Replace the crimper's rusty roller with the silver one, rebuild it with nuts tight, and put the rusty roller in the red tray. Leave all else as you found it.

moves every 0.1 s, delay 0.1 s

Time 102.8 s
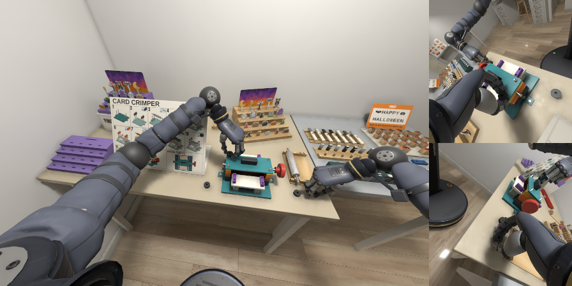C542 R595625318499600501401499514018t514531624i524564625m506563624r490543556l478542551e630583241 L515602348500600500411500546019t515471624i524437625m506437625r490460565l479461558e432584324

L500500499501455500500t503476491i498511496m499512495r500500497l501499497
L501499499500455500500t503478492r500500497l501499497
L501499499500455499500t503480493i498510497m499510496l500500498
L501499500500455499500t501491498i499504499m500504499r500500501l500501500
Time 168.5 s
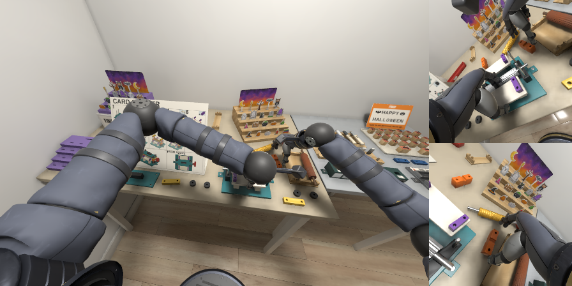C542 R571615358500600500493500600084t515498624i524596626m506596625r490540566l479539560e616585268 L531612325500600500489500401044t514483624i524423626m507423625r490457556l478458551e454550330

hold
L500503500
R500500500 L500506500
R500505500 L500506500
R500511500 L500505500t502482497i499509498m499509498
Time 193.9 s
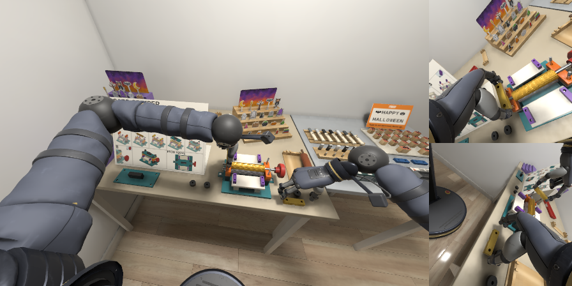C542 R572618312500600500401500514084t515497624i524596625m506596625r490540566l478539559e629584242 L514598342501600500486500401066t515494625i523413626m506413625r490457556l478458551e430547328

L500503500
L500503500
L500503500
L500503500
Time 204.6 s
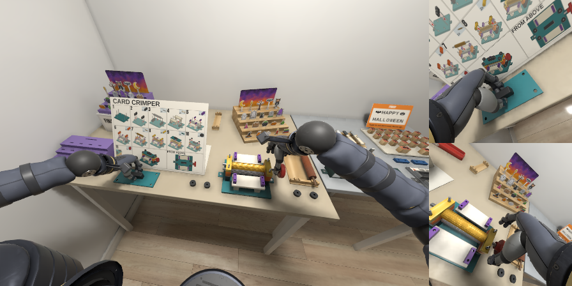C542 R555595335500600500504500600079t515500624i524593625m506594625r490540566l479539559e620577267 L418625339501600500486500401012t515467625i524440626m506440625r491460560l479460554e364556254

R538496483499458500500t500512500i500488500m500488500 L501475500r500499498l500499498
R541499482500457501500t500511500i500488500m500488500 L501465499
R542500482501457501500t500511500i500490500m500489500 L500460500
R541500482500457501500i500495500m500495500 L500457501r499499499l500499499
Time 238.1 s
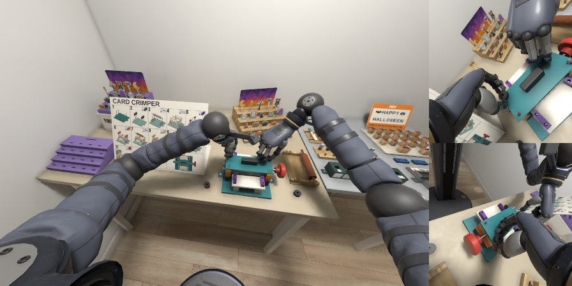C542 R552602343500600500406500466021t516529624i523564625m506565624r490540565l479539558e600578286 L514602348501600500461500408019t514470624i524435625m506436625r490460565l479461559e432590321

R499500500500501500500i499492497r500500497l501501498 L501500500500502501500t502495499i500503499m500501500
R499500499500520500500t502523492i499492498m499490497r500500497l501501498 L500500500500520500500t503484496i499507498m499506498r500500498l501499498
R498499499501544499500r500500497l501501498 L500500500500543500500t503477492i498510497m499509496r500500497
R498500499501556499500r500500497l500500498 L500499500500555500500t502480493i499509497m500506497l501500497
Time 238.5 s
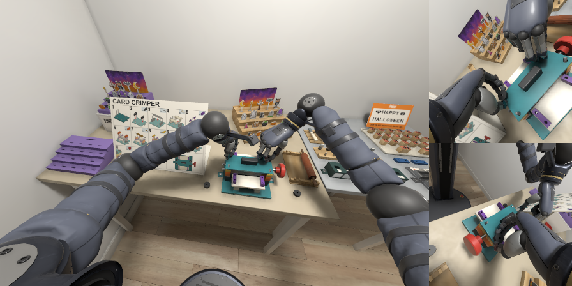C542 R552602343500600500401500486017t515531624i524562624m506564624r490540561l479540555e605581280 L515602348500600500442500419017t515470624i524436625m506439624r490460565l479461559e427589320

R498500500500558500500r500500497l500500498 L501499501500557500500t502483495m500505498r500500497l501500497
R498500500500557501500 L501499501499557499500t502486497i499508498m500504499r500500497e502495503
R498500500501557501500t503521493m500492497l500500498e507516483 L501499501499556499500t502487496l500500498
R498500501501557500500t501510497i499497499m500496498l500500499 L501499500500556499500t501494498i499504499m500502499r500499500l500500499
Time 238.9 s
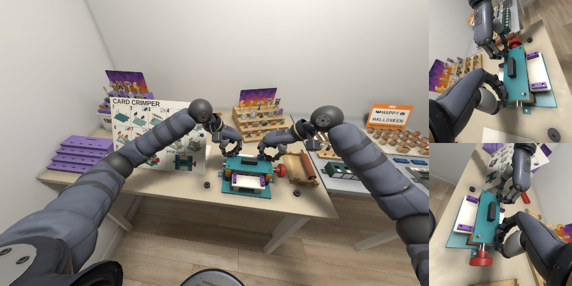C542 R552602343501600499424501566017t515531624i524562624m505563624r491540558l479541553e613587270 L515602349499600499400499490017t514469624i524436625m506439624r490460561l479461555e427587321

R498500501501557500500t500499500i500501500m500499500r500500501l500500501 L501500500500557499500t500500499i500500499m500500499r500500502l500500501
R498500501501544500500t500498500i500502500m500501500 L501500500500544499500t499501500i500499500m500498500
R499499501501522501500t501498500i500503500m500503500 L500499500500521500500t499502500i500497500m500497500
R499499500500494500500t501497500i500504500m500504500 L499499499501493501500t499503500i500496500m500495500
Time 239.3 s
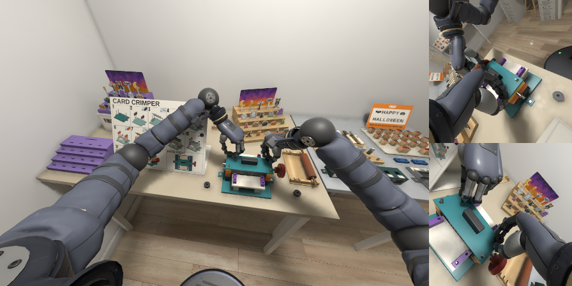C542 R551602343500600500485500599021t513527624i524563624m505564625r491540559l479541553e610589271 L515602349500600499418501557021t515472624i524435625m506438624r490460562l479461556e438582325

R499500499500466499500 L499500499501465501500t500504500i500496500m500495501r500500501l500500501
R500500499500449500500t501499500i500501500 L498501500500449500500i500498500m500495501r500500502l500500502
R501499499500444501500t501499500i500502500m500501500r500500502l500500502 L498500500500444499500t501502500i500499500r500500502
R502499500501444501500i500502501m501501500l500500503e493495511 L499500500500444500500r500500502l500500502e485516488
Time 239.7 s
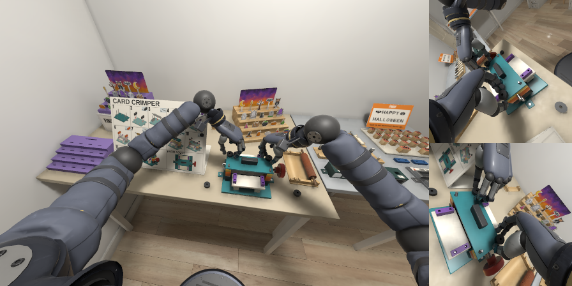C542 R552602343501600499436501577027t515525624i524566624m505568625r491540559l479541553e613587270 L515602349499600500400499506029t514476624i524431625m506432625r490460564l478461558e426586321

R501499500501444501500t500499500i500503501m501502500r500500502l500500503 L500500499500444500500e500518491
R501500500500443500500t500504501i500498501m501496501r499500505l500499504 L500500499500443500500t500495500i500504500m500504500r500500501
R501500500500442500500i500496500m500496500 L499500499500442500500r500500501l501500501
R500500500500448500500t500505500i500495500m500495500 L500500500500449500500t500495500i500505500m500505500
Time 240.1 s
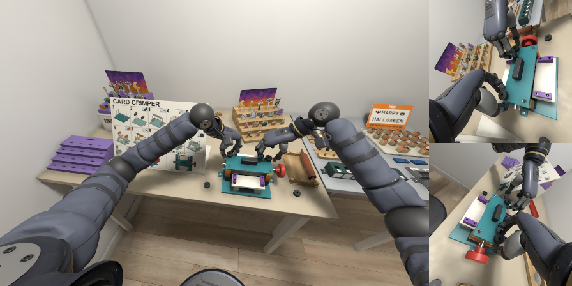C542 R552602343500600500400500502026t515526625i524567625m506567625r490540564l478540558e604582281 L514602349500600500430499429026t515474624i524432625m506433625r490460566l478461559e429592319

R500499500500470500500t500504499i500499500m500500499e485485517 L500499500501470500500i500501500m500501500
R500500500500498500500t501512496i499496498m500497498r500501498l501500499e504492500 L500500499500498501500t502488497i499505499m500505498r500500498l500500498
R500500500501529499500t501521493i499493497m500493497r500500497l501500497e523504481 L501501499499529501500t503479493i498509497m500508496r500500497
R499500499500550499500t502524491i499491497m499491496 L501500500500550501500t503479493m500508497r500500497l501500497
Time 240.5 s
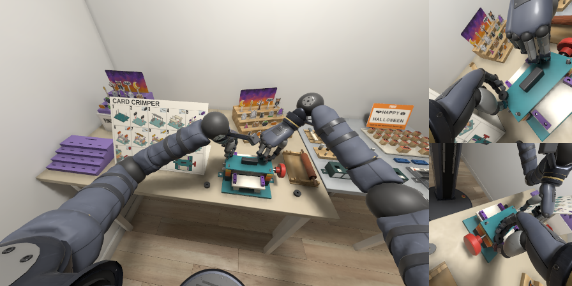C542 R552602343500600500403500475019t516530624i523563624m506564624r490540564l479540558e604579282 L515602348500600500451500413018t514470624i524436625m506438624r490460565l479461559e430592319

R498500499500557500500t502522492r500500497l501500498e527518468 L500500501500557500500t503477492i499510497r500500497
R498499500501557501500t504523492i498491498m500490497r500500497l501501498 L501500501499557499500i499511496m500507497r500500497l501499498
R497499500501556501500l500500498e507523479 L501500501499556499500t503477491i499513496m500508497r500500497l500500498
R497500500501556500500t503518494i499493498m500493498e496524489 L501500500500556499500t502482494i499510497m500506498e520493508
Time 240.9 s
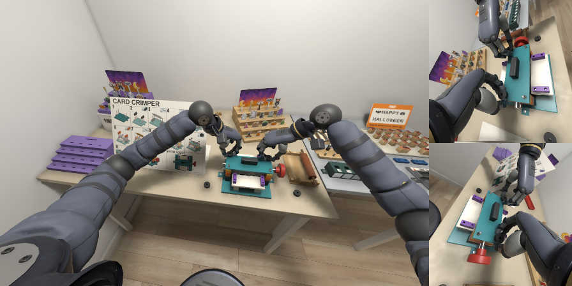C542 R552602343501600500417501556017t515531624i523562625m506563624r490540561l479540555e613587271 L515602349499600500402499478016t514469624i524436625m506439623r490460561l479460556e426588320

R498500501500557500500t501506498i500498499m499498498r500500501l500500501 L501500500500556499500t501494498i499503499m500502499r500500501l500500501
R498500501500555500500t500499500i500501500m499501500 L501500499500554500500t500501500i499499500m500499500
R499499501501536500500t500498500i500503500m500502500 L501499499500536500500t500502500i500497500m500497500
R499499501501511500500t501498500i500504500m500503500 L500499500500511500500t500503500i500497500m500496500
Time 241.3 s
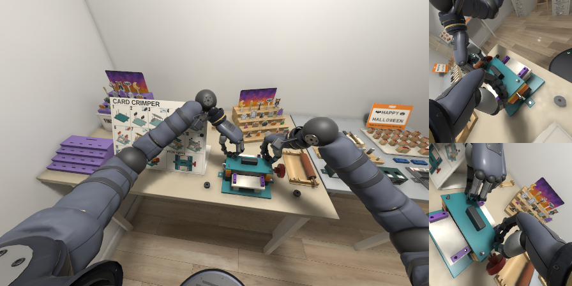C542 R551602343500600499482500598020t513528624i524563624m505564624r490540561l479540556e609591271 L515602349500600500416500554020t515471624i523435625m506438624r490460562l479460556e438584324

R499500499500481499500t501499500 L499500500500481500500i500496500m500496500
R500500499500457499500i500501500m500501500 L499500500500457500500t500502500i500499500
R501499499500446500500t501499500 L498501500500446500500t500502500i500499500m500498500r500500501l500501501
R501499500500444500500t501498500i500502501m501501501r500500502l500500502 L499500499500444500500t500502500m500498501r500500502l500500502
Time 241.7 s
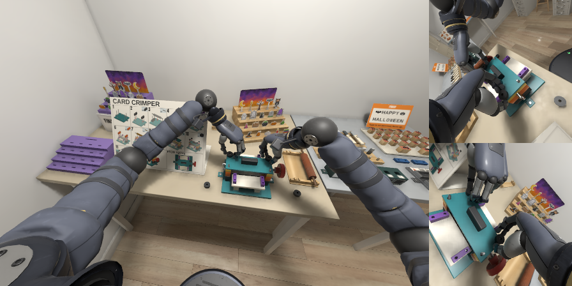C542 R551603343501600499447501585025t514527624i524566624m505567624r490540562l479540556e612589270 L515602349500600500402500519026t515474624i524432625m507434624r490460562l479460556e429588321

R502500500500444501500m501502501l500499503 L499500499500444500500t500502500m500497501r500500502l500500502
R502500500500444501500t501500500r500500504l500499503 L499500500500443500500t500500501m500498501r500500503l500500503
R501499500501442500500t500505500i500496500m500496500 L500500500500442500500t500496501i500504501m500503501
R500499500501441500500 L500500499500442500500
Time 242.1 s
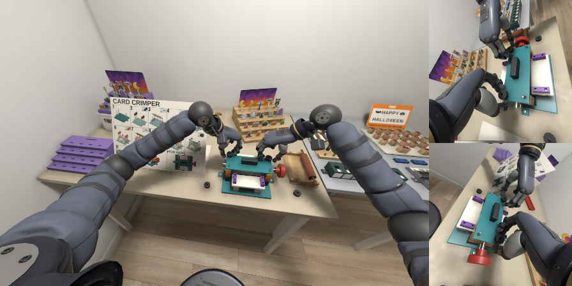C542 R552603343501600500401501516028t515525624i524568625m506568625r490540565l478539559e606584279 L515602349499600500421499438029t515475624i524431625m507431625r490460565l478461559e426590319

R500500500500457501500i500496500m500496500 L500499499500457500500t500495500i500505500m500505500
R500500501500481500500t500505499m500500499r500501500 L500499500500480500500t501494498l501500499
R500500500500495499500t501515496i499495498m500496498r500501498l501501498 Lt502484496i499506498m499506498r500499498l501500497
Rt502523492i498491496m500492496r500500497 Lt503478493i499509497m499508497r500500497
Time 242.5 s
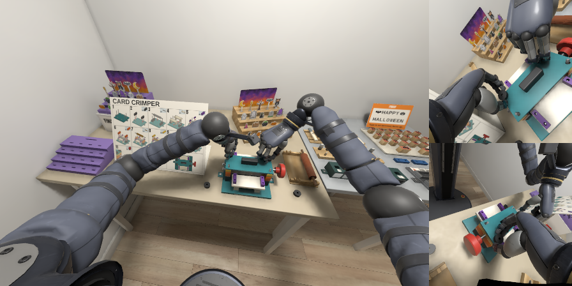C542 R552602343500600500406500466020t516529624i524563625m506564624r490540566l478539559e599579286 L515602348501600500461500408019t514471624i524436626m506437625r490460566l479461559e433591320

Ri499491497m500491497r500500497l501501497 Lt502483495i499508498m500505498r500500497l501500497
R499500500500516500500t502523491i499490497m499490496r500500497e512504490 L501499501500516500500t502486496i499506498r500500497l500500497
R498499499500540500500t502523492r500500497l500500498 L501499501500540500500t502489497i499504499m500502499r500500497
R498499499500554500500r500500497l500500498 L501499501500554500500t502492498i499503499m500500499r500500497l500500498
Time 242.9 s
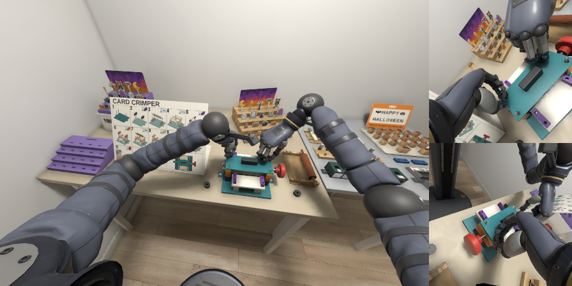C542 R552602343500600500402500482017t516531624i524562624m506563624r490540562l479540556e604582281 L515602348500600499445499416017t514470624i524436625m506439624r491460562l479461555e428590320

R498500500500557500500m500491497r500500497l500500498 L501499501500557500500t501493498i500502499m500499500r500500497l500499498
R498500500501557500500t503522492i498492497r500501497l500501498 L501499501500557499500t501495499i500502500r499499499
R498500500501557500500t502521493i498493498m501492497l500501498e508517481 L501500500500556499500t500495499r499498500l500499500e512495506
R498500500501557500500t501512497i499496499m500495499r500500499l500500499 L501500500500556499500t500497499i500502499r500499500
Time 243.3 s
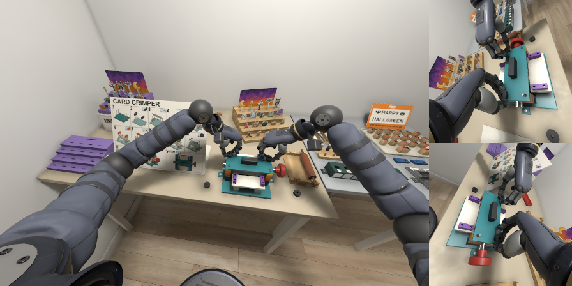C542 R552602343501600500422501562017t515531624i523561624m505563624r490541558l478541553e612588270 L515602349499600500401499486019t515470625i524435626m506437624r490460559l479460553e426587321

R498500501501557500500t501501500i500499500m500499500r500499501l500499501 L501500500500557499500t500499500i500500499r501501500l500501500
R499500501501548501500t501499500i501501500m499501500 L501499500500548499500t500501500i500499500m500499500
R499500501501527501500t501498500i500502500m500502499 L500499499500526500500t499502500i500497500m500497500r500501500
R499500500500500500500t502497500i500504500m500503500 L500500499500499501500t499503500i500496500m500496500
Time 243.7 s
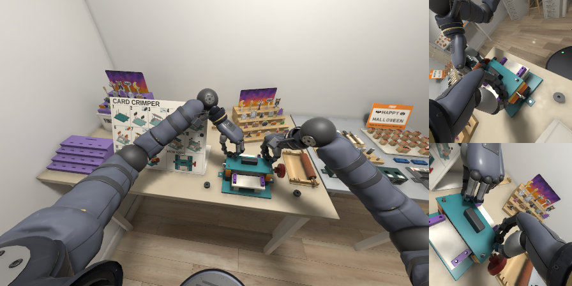C542 R551602343500600500484500599021t513528624i524562625m505564624r490540559l478540554e609590271 L515602349500600500418500557021t516472625i524434625m506437624r491460559l478460553e438583325

R499500499500471499500i500504500m500503500 L499500500500470501500t499505499m500495500r500500501l500500501
R501500499500451499500t501498500 L498501501500451500500r500500502l500500503
R501499499500445500500t500498500i500503500r500500503l500500502e503495500 L498500500500445500500t500502500m500497501r500501503
R501499500500444501500m501501500l501499502 L499500499500444500500r500500502l500500503e480513489
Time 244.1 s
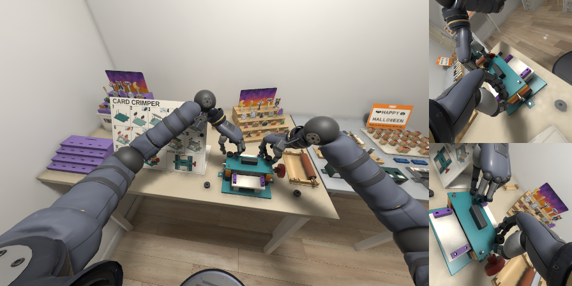C542 R552603343501600499440501580027t515525624i524566625m505567624r490540559l478540554e612588270 L515602349499600500401499511031t514477624i524430625m506432624r491460561l478461555e427587321

R501499500500443501500i500502501m501502501r500501503l501498503 L500500499500444500500r500500502l500500503e496519490
R502499500500443501500t500505500i500498501m501498501r500500505l501499504 L500500500500443500500t501495500i500504500m500504500r499499504l501500503
R501500500500443500500i500496500m500497501 L500500500501442500500t500494500m500505500
R500500500501446500500t500505500i500495500m500495500 L499500499501445500500t500494500i500505500m500505500
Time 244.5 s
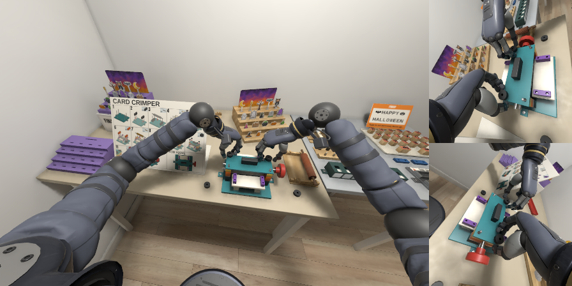C542 R552602343500600499400500507026t515526624i524567626m506567625r491540565l479539558e604583281 L515602349499600499427499432027t515474625i524432625m506433625r490460565l479461559e429592319

R500499500501465501500t500503499i500498499m500499499r500501500e483483520 L499499499500465500500t500497499i500501499m500501499
R500499500500491500500t501511497i499496499m500497498r500501498l500501499 L500499500500492500500t501490497i499504499m500504498r500500498l500500499
R500500500500523499500t501519494i499493498m500494497r500500497l500500497e518502486 L501500500500523501500t502481494i499508498m500507497r500500497l500500497
R499501500500547499500t502523492i499491497m500491496 L501500500500547501500t503476491i498510497m500509496
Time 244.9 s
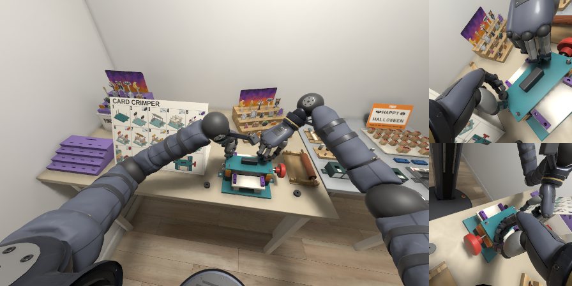C542 R552602343500600500404500472019t515529624i523562625m506564624r491541565l479539558e603579283 L515602348500600500454500411019t514471624i524436625m506437624r490460565l479461559e431592319

R498500499500557500500r499500497l501500497e528519467 L500500501500556500500r500500497l501500497
R498500500501557501500t503523492i498490497m499490497r500500497 L501500501499558499500t503476492i498512497m499509497r500500497e490494500
R498500500501556500500r500500497l501501498e513517477 L501499501499557499500t502477492i499512496l501499498
R498500500500556500500t504520493i498492497m500492497l500500498e498523487 L501500501500557499500t502480494i499511497m500507498r500500498l500500498
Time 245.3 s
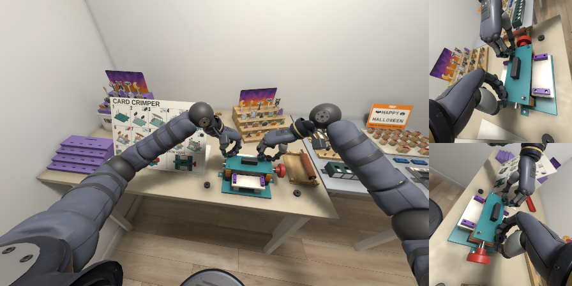C542 R552603343501600500415501552017t514531624i524561624m506563624r490540561l479539555e612586271 L515603349499600499404499473016t515469624i523436625m506439624r490460561l479460555e426590320

R498500501500557500500t502508498i500497499m501497499r499500500l500500499 L501500501500557499500t501492498i499504499m501502499r500499500l500500499
R498500501501556500500t500499500i501501500m501501500r500500502l500500501 L501500500500556500500t500501500i499499500m501499500r500500501l500501501
R499500501501540500500t500498500i500502500m500502500 L501500499500540500500t499502500i499498500m500498500
Rt501497500i500503500m500503500 Lt499502500i500497500m500497500
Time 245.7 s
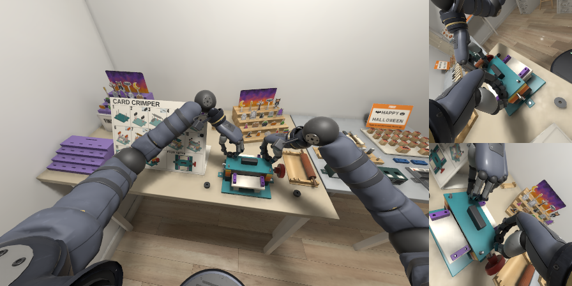C542 R551603343500600500479500598020t513528624i524562624m506565625r490540561l479540555e609592271 L515603349500600500415500552020t516471624i523435625m507438624r490460561l479461555e437584324

R499500500500486499500i500503500 L499500500500486500500t499502500i500497500m500496500
R499500499500459499500t501499500 L499500500500459500500
R501500499500446500500e507495496 L499500500500445500500t500502500i500500499m500498500r500500501l500500501
R502499499500443500500t500498500i500502500r500500501l500500501 L499499500500443500500t500502500i500499500m500498501r500500502l500500502
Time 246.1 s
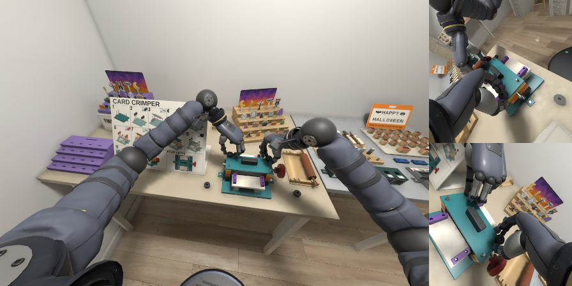C542 R551603343501600499449501586025t514526624i524565624m506567624r491540562l479540555e611590270 L515603349499600500402499521025t515473624i523432625m507434624r490460561l479461555e429587321

R501499500500443501500t501498500i500503500m500501500r500500502l500500502 L499500499499444500500t500502500m500497501l500500503e485509492
R501499500500444501500i500503501m500502501 L499500499500444499500t500502500r500500502
R501500500500443500500t501504501i500498501m500497501r499500503l500499504 L499500500500443499500t500495500i501504500m500504500r500500503l501500502
R501500500501442500500 L500500500500442500500t500495500m500504500
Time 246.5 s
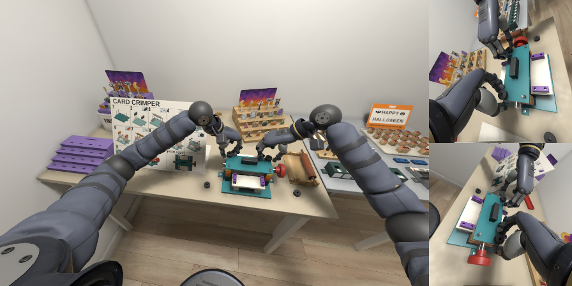C542 R552602343501600500402501518029t515525624i524568625m506569625r491540564l479540557e605585279 L514602349500600500420500440029t515475624i523431625m507431625r490460564l478461558e426591319

R500500500500454501500t500505500i500495500m500495500l500500502e480475526 L500500499500454500500t500495500i500504500m500504500
R500500500500478501500i499499500m500499499 L501499500500477500500t500496499i499501500m500501500
R501499500t501511497i499496499m500497498r500501498l501501498 Lt502487496i499505499m499505498r500499498l500500498
Rt502519494i499493498m499493497r500500497l501500497 Lt503478492i499509497m499509496r500500497
